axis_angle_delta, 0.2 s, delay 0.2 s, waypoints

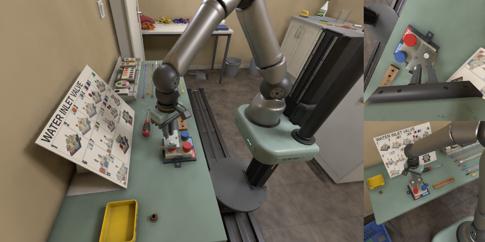R 496 121 927, 0 0 -100, 77 64 0, 14. Base. Camera 515 555 1379, -11 -73 -67, -99 13 3

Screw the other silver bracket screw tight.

position: 0.6 0.1 -0.1; rotation: 0.00 0.00 1.00 40.9; gripper: 1.4
base: 0.0 0.0 0.0
